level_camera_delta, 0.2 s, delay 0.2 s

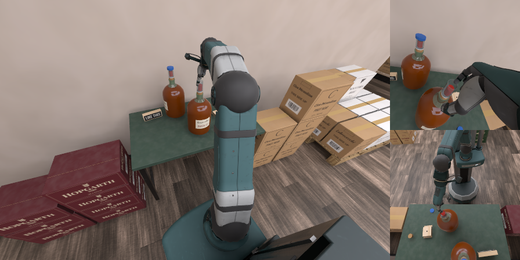R 24 382 752, -24 97 6, 24 0 97, 38, tips 15 10 124, 15 83 125, 7 43 74. Camera 794, 0 72 69, 100 0 0

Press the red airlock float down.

R500523498500500500500t500501500i500500500m500500500
